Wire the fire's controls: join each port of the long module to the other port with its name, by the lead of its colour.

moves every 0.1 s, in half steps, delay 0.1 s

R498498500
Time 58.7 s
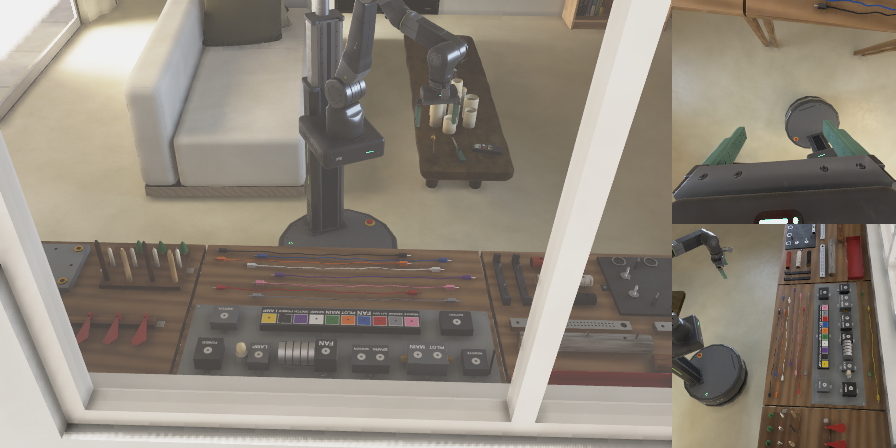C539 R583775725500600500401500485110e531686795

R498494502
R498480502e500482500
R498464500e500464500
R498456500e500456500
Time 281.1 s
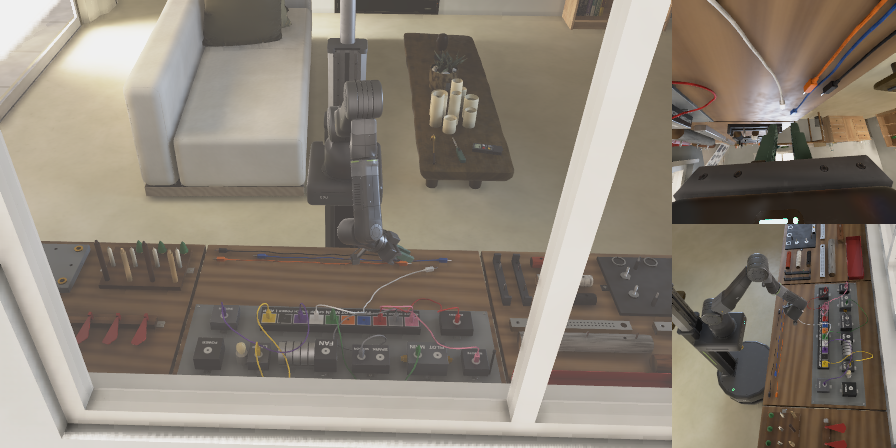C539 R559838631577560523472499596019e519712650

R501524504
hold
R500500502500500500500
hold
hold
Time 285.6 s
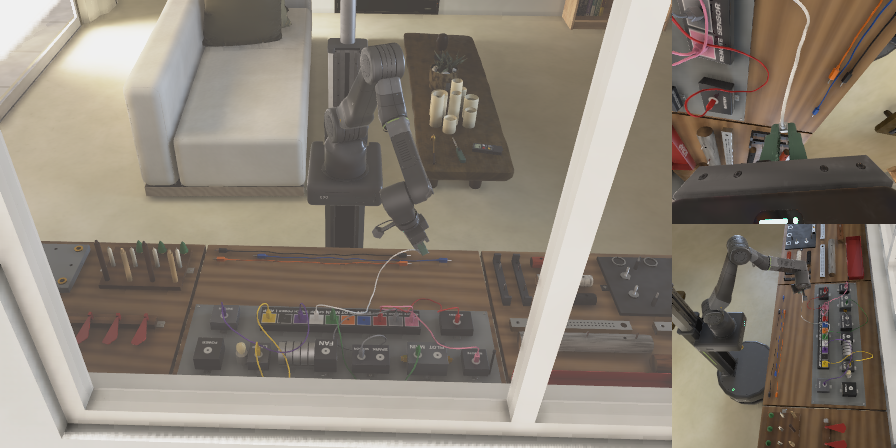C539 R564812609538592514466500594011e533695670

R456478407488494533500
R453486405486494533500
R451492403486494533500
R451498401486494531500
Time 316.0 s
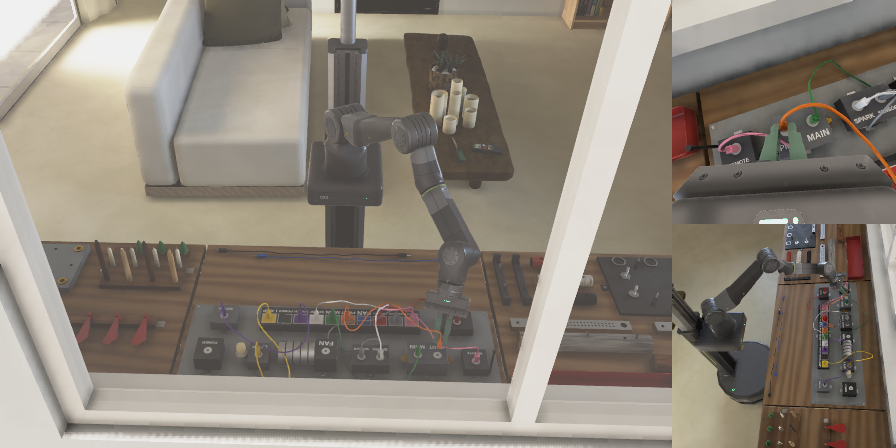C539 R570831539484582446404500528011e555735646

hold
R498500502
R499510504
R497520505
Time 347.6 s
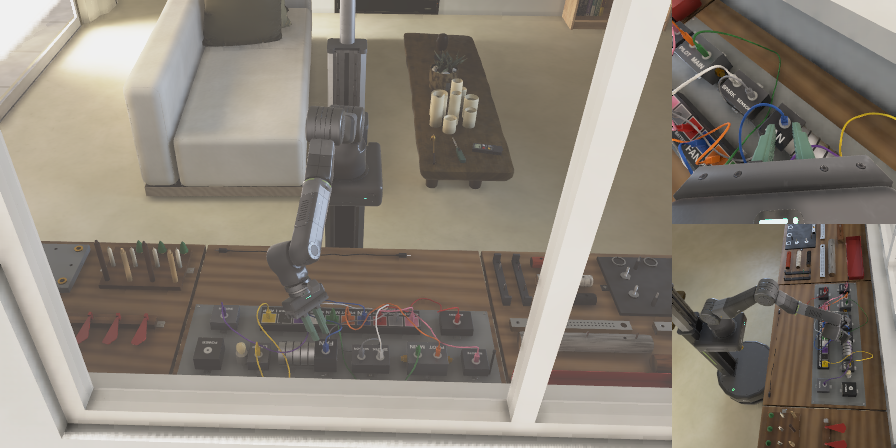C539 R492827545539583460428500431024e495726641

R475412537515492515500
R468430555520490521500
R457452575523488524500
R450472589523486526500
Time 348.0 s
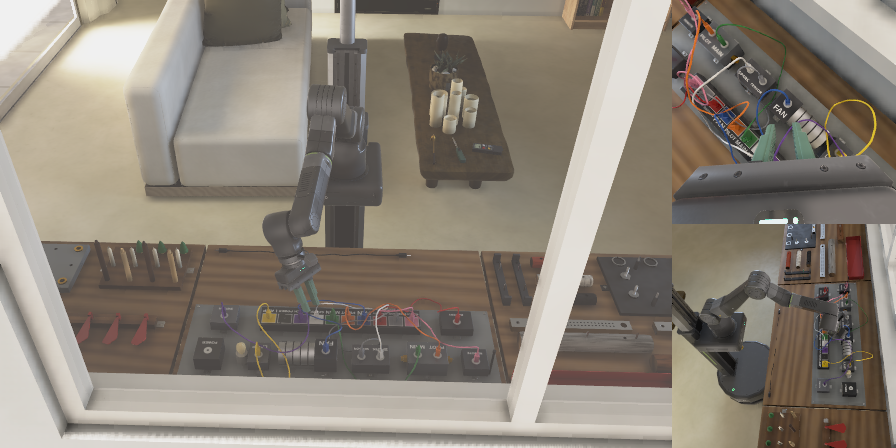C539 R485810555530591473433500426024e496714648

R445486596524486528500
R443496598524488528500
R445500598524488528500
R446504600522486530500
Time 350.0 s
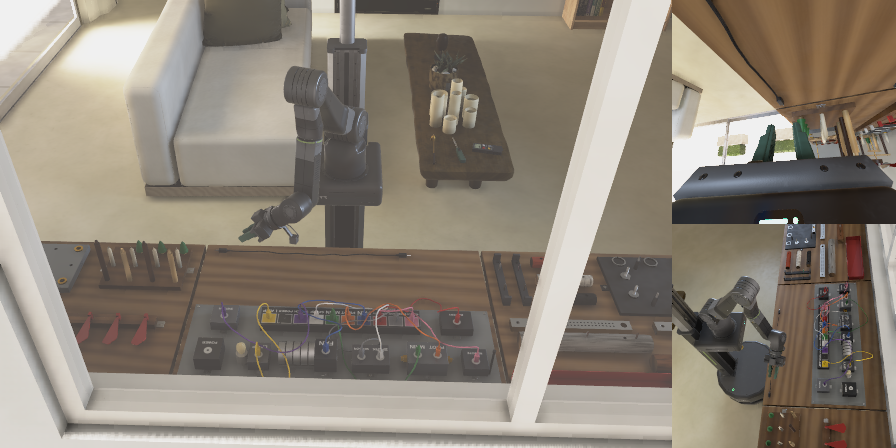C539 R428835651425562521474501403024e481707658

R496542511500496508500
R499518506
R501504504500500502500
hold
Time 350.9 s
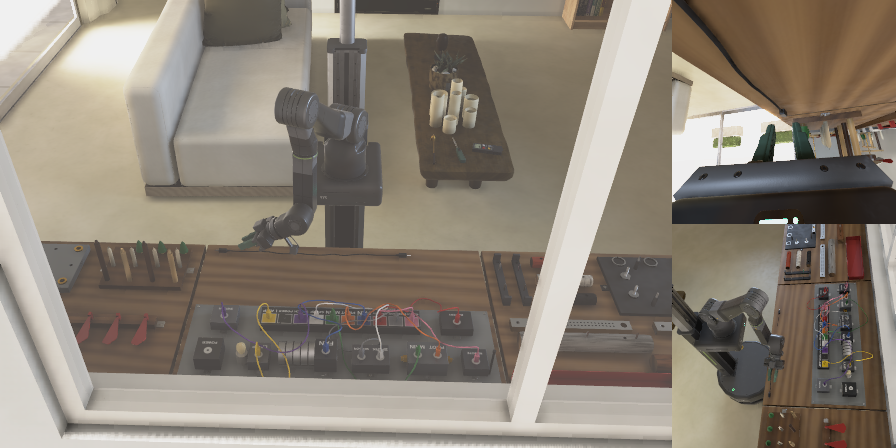C539 R427843653420557519477500403024e475719651

R454514515500492500500
R446516518500490500497
R444518517500490500500
R450520516498492500500
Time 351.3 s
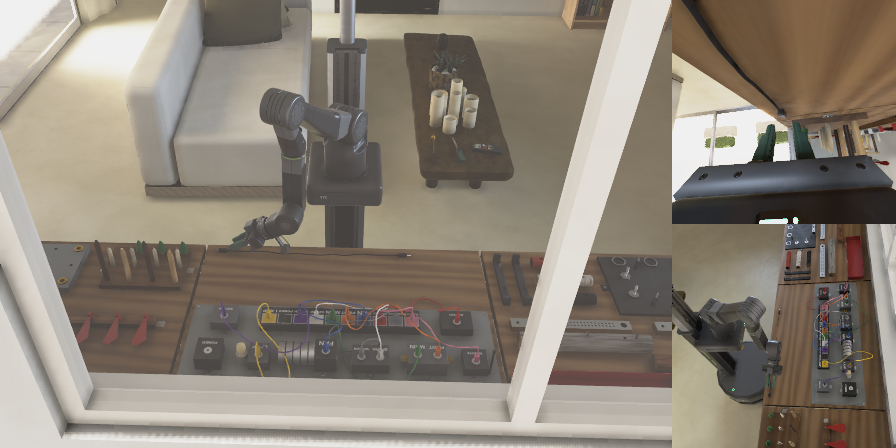C539 R417846655419557515482500402024e463722655

R469526510
R489528506500498500500
R498520502
R500510502
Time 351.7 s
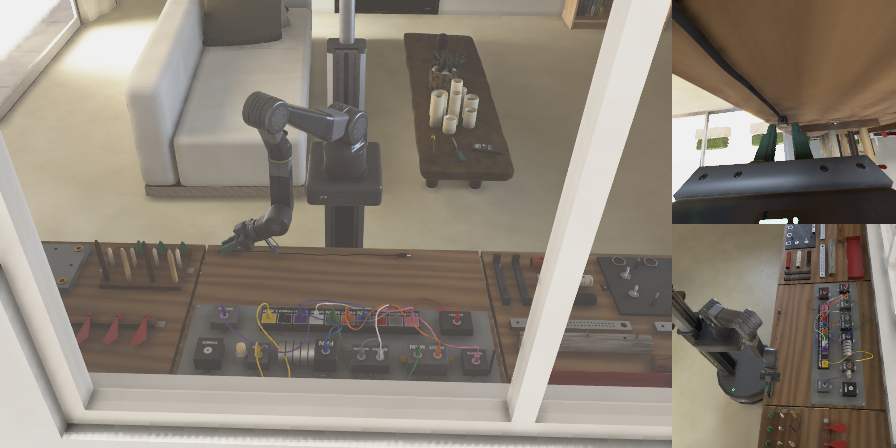C539 R410852658419557512486500401021e453728658

R502504502
hold
R502500502500500500479
hold
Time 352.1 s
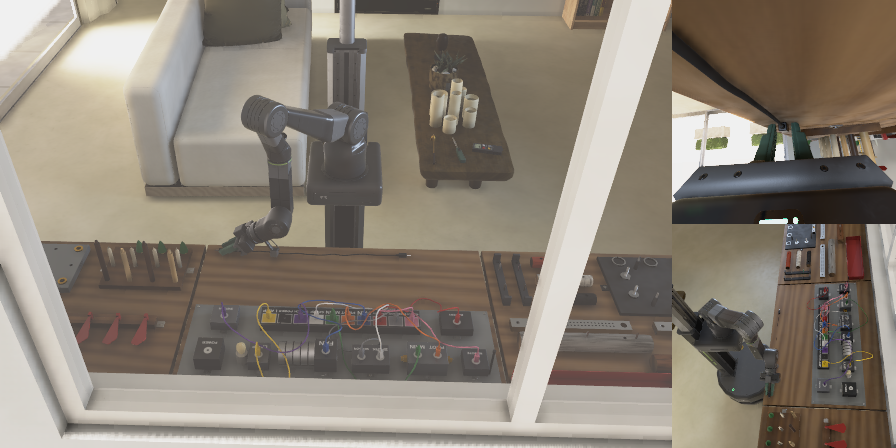C539 R409853657419557512486500401021e452729657

hold
hold
hold
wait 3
R502484500499500496500
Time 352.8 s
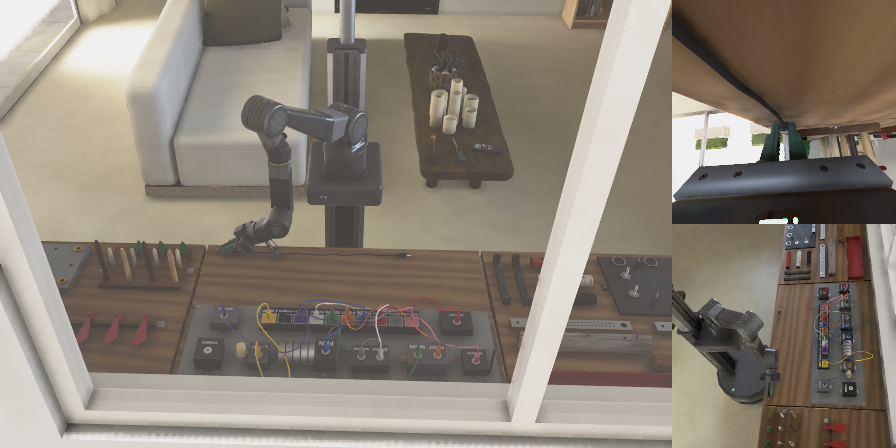C539 R410853657419557512486500401011e452729657

R502466500499504494500
R506440497498510488500
R509422492496516480500
R513414485493520475500
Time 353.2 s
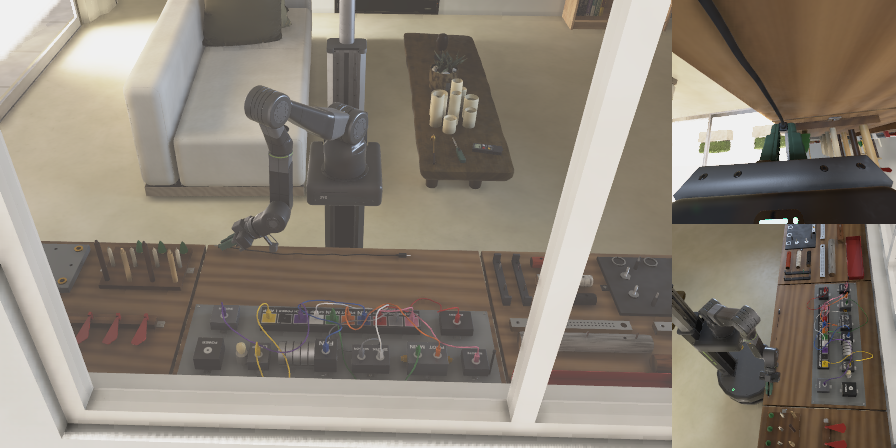C539 R410846657422561514483500402011e456720660

R516418479493522473500
R523422471493524473500
R528428466491524473500
R533436459489524472500
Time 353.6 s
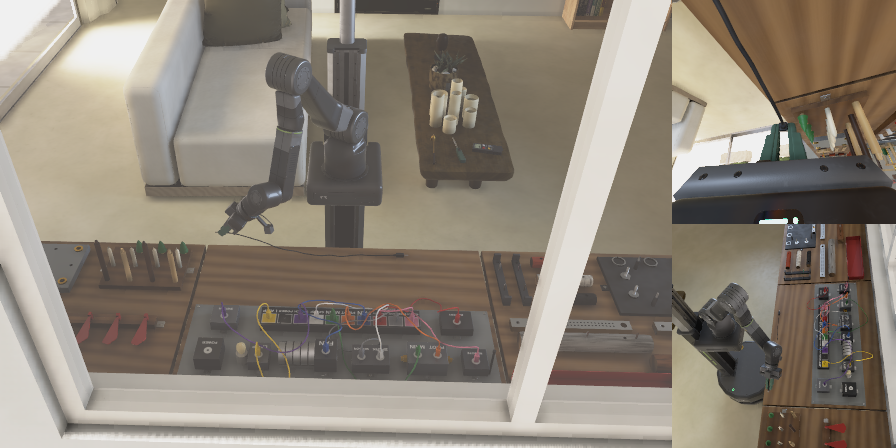C539 R413828652439576521467500406011e471701669

R538442452487524472500
R542450445487524472500
R546460442487524472500
R546466440485524474500
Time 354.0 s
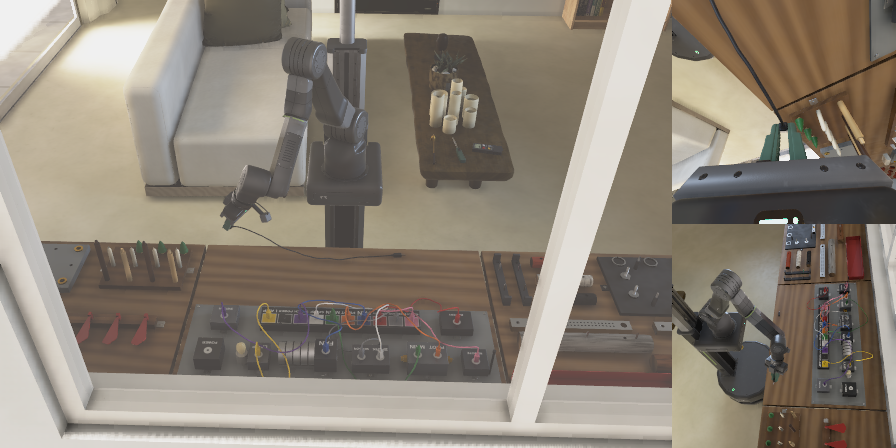C539 R421815641460589522451499413011e481693674

R547472436483522475500
R548478434481522475500
R548482434479524475500
R548486434479524477500
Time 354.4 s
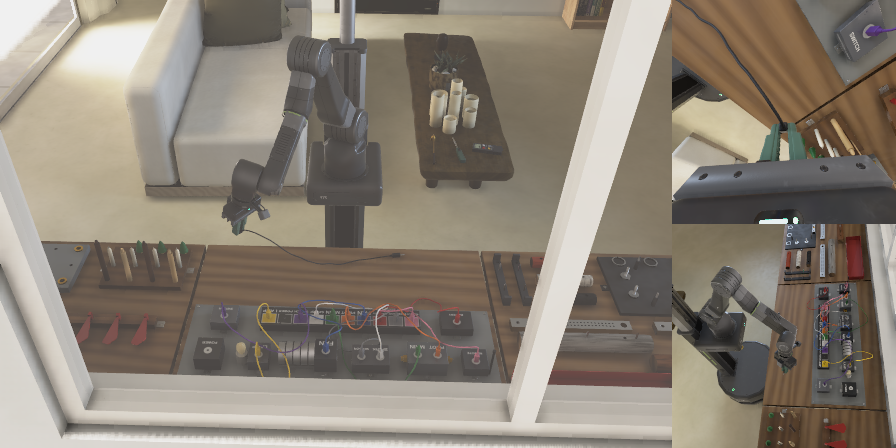C539 R431809627482597515437500423011e484693674

R548490434477522478500
R550494433476522480500
R548496434476524480500
R548502432476524480500
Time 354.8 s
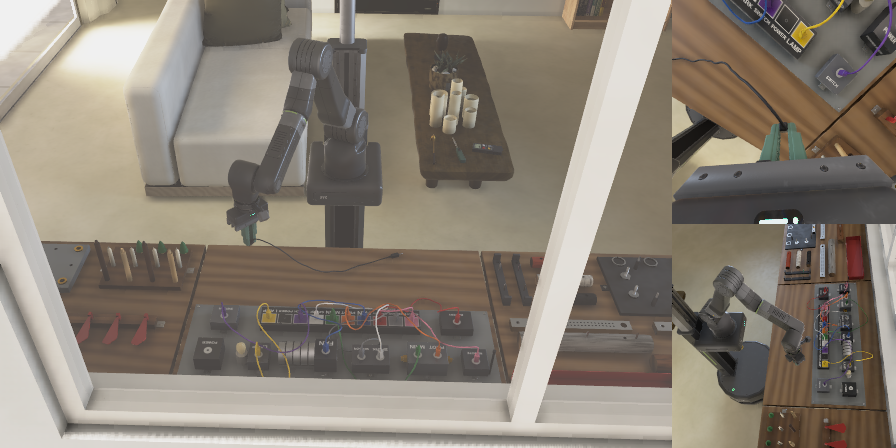C539 R442807611499600500424500435011e485694673

R548506432474524482500
R548512434473522485500
R549518436473522485500
R545530438473524487500
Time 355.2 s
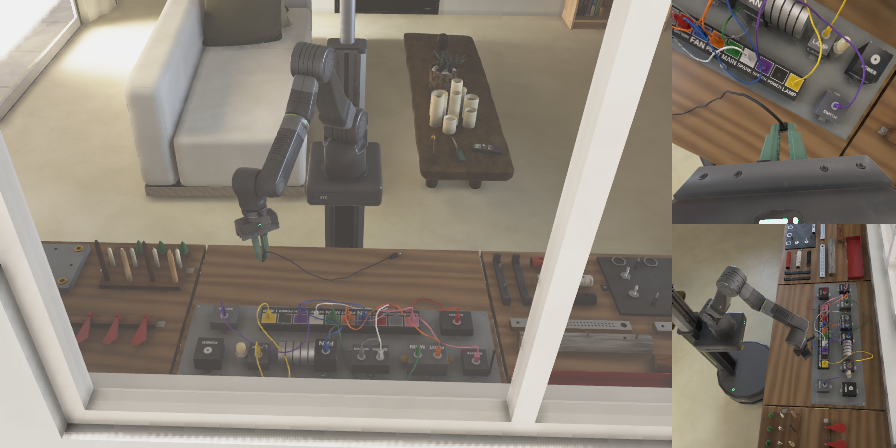C539 R452809596511597481414500450011e486695670

R542538443471524487500
R537550450471522489500
R531560458472522491500
R525572469476518492500
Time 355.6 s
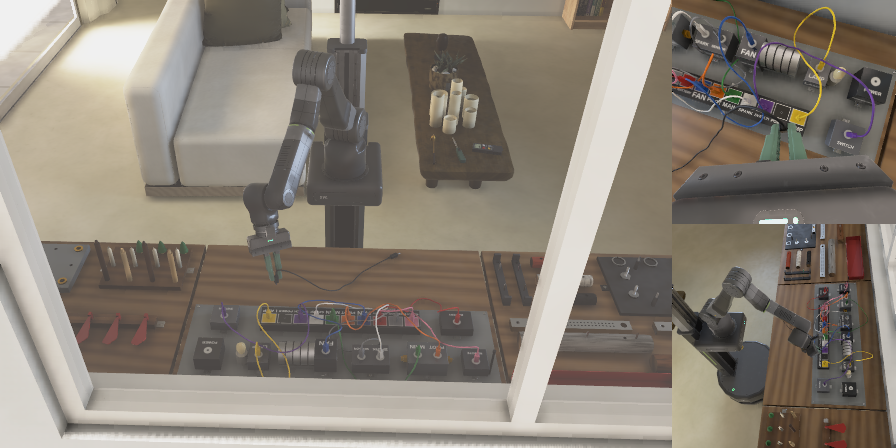C539 R461817583515590459406500466011e487699665

R517578481481514496500
R510566490487508498500
R506544497
R502520502
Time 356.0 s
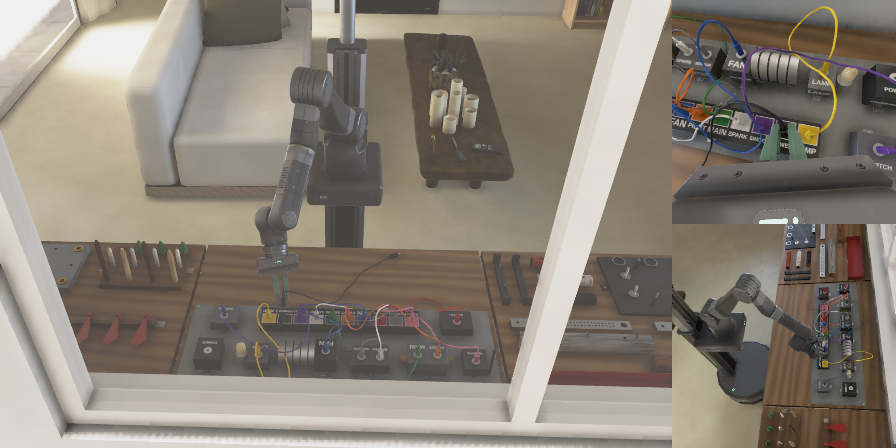C539 R465833577514582445403500476011e485708657

R500506502500500500500
hold
hold
R503510504
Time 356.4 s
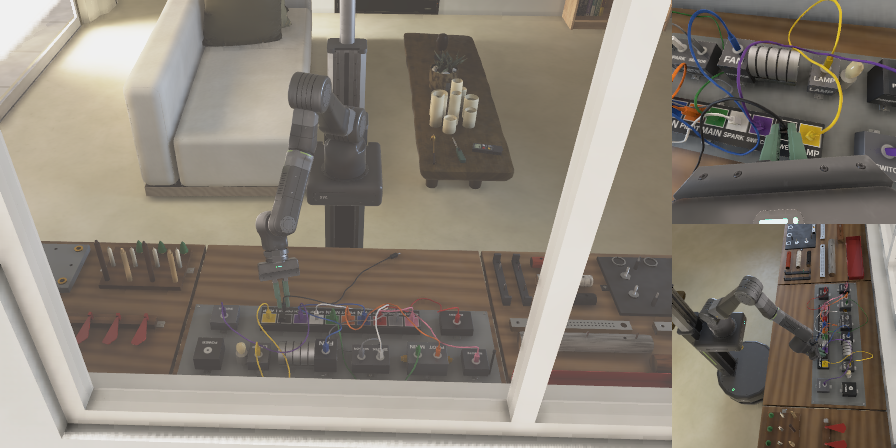C539 R465836577514582445403500476011e484710655

R503524504
R502526502
R500520502
R501518504
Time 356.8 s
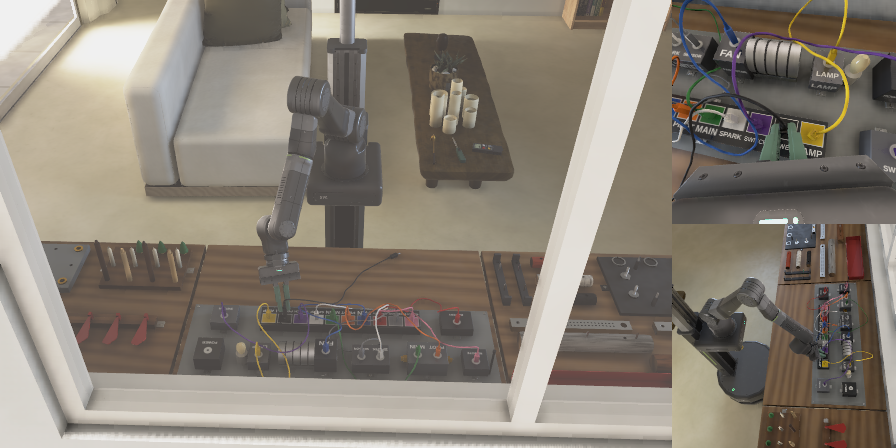C539 R466840577514582445403500476011e483712653

R503516504
hold
hold
hold
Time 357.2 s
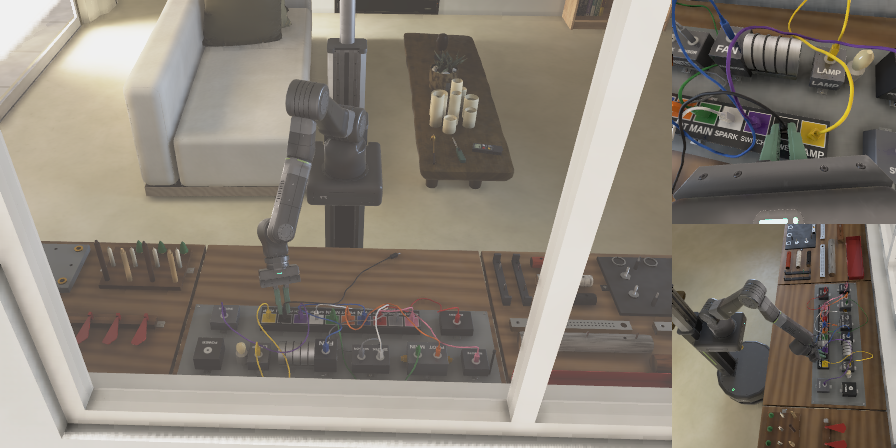C539 R466842577513582444403500476011e483714652

R502516500
R504526497504500499500
R503534495
R503536493504500501500
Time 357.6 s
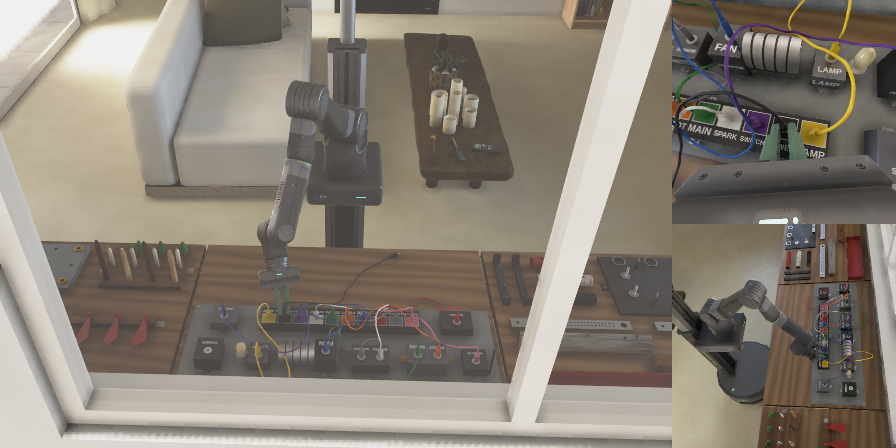C539 R466844577514582445403500476011e482715651

R503536493
hold
hold
R505540493
R505542493502502500500
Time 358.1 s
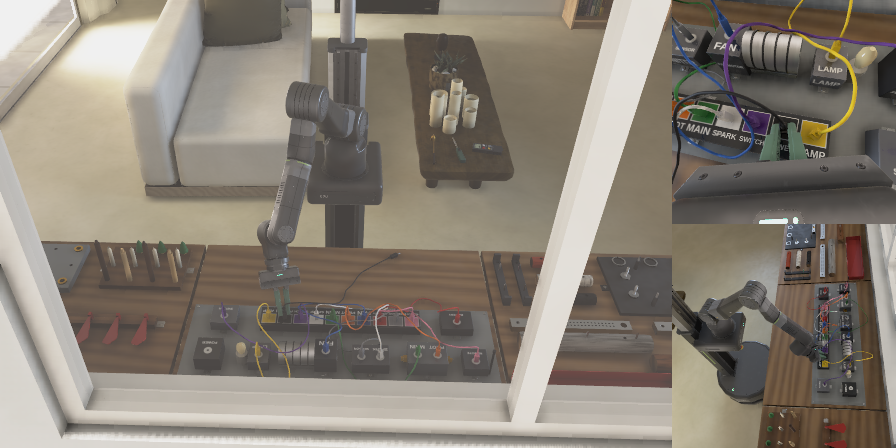C539 R466844577514582444403500476011e482716651

hold
R503542493
hold
hold
R503530495506500501500
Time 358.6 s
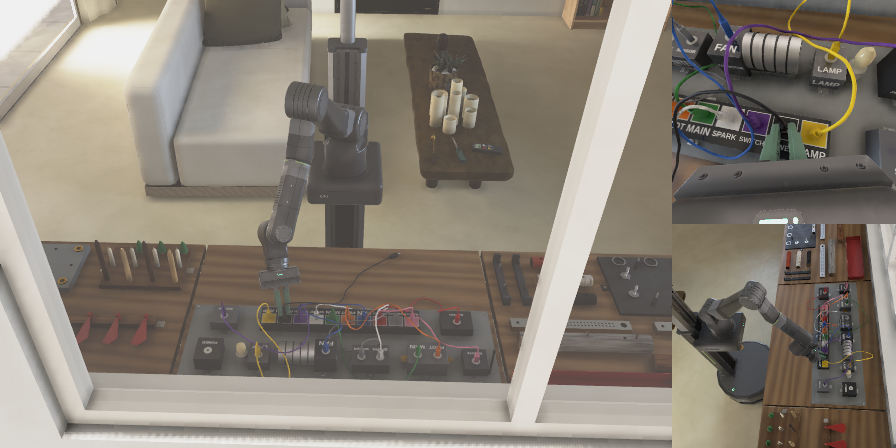C539 R466844577514581442403500476011e481716651

R504518497504500501500
R502506500502500500500
R502496502
R501494504500500500500
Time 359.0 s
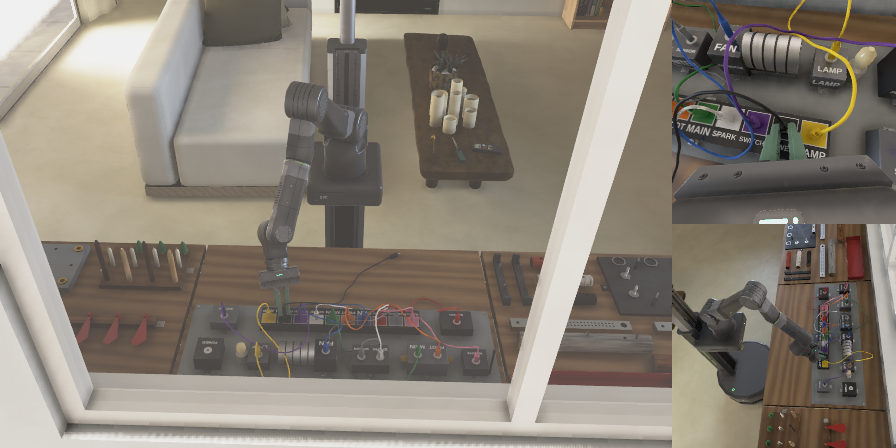C539 R466844577514581443403500476011e482715652

hold
hold
R502494502500500500510
R502494502500500500508
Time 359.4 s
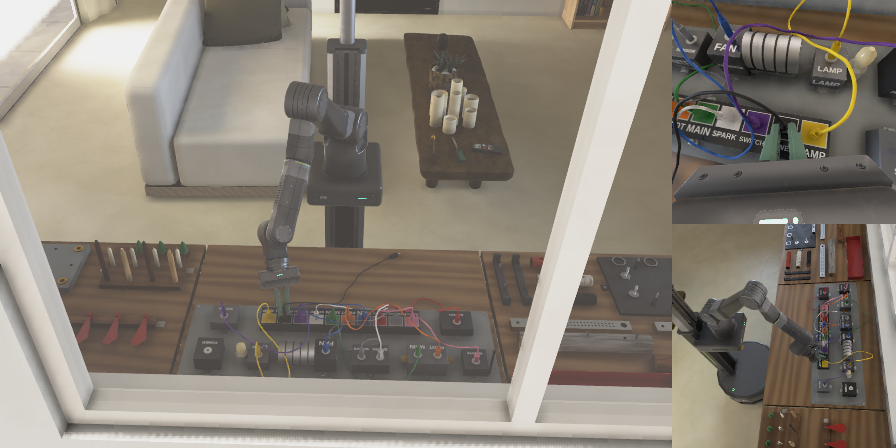C539 R466844577514581443403500476011e482715652

hold
hold
R501498504
hold
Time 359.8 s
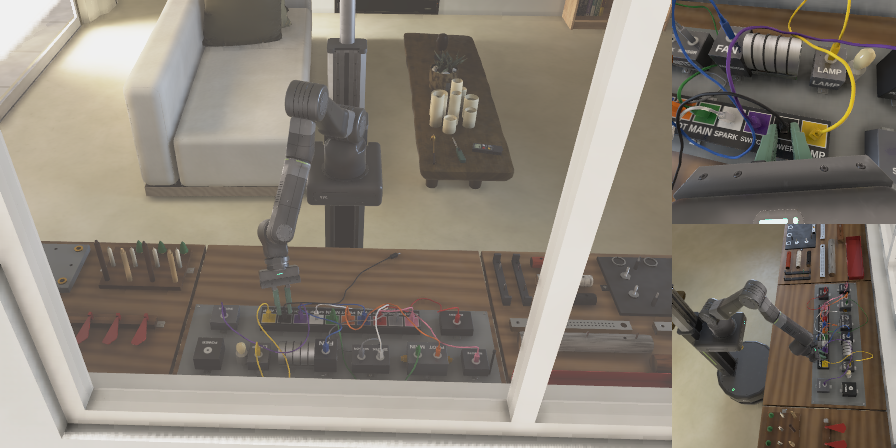C539 R466843577514581443403500476019e482714652

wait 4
R500486510
R497468519
R495442527500502500500
R494424532504504501500
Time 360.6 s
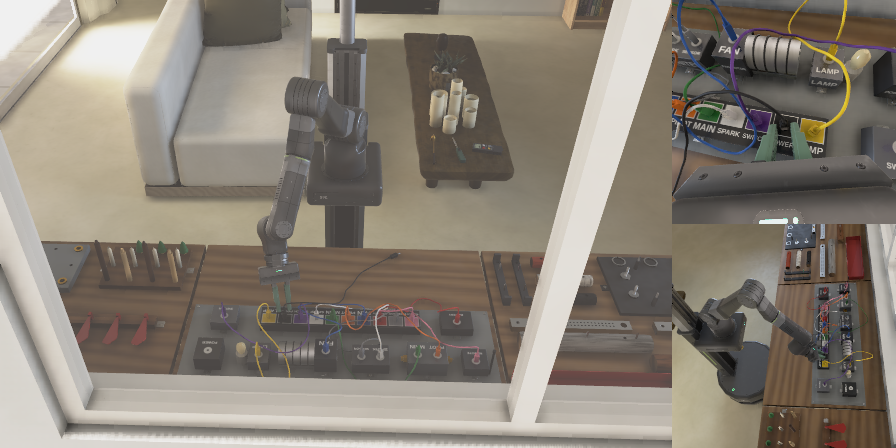C539 R465840579514581443403500476019e482711654

R495416527513510502500
R500418520519516503500
R507426517523520504500
R516432517527522503500
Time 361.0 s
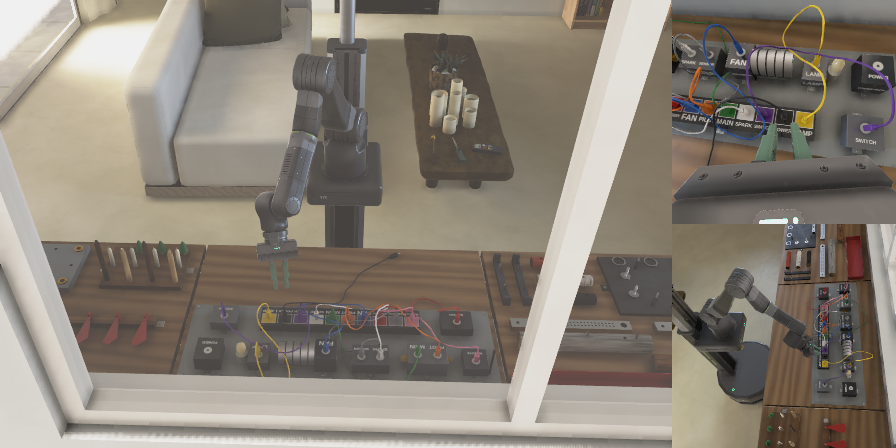C539 R464823585509586449401501484019e488699665

R527444523529524503500
R537456534529524503500
R549470542527524501500
R553480545526524499500
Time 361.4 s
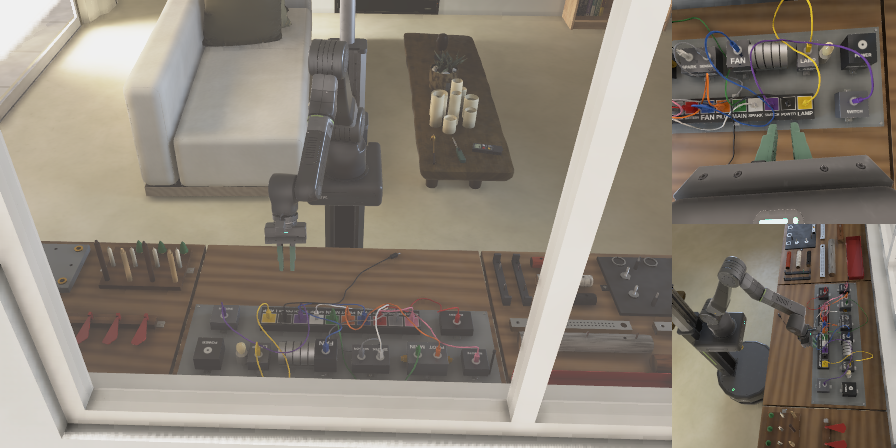C539 R469810590500595468400501501019e498692671

R556490546528524497500
R556494548528524495500
R556498550527524493500
R556500548527524493500
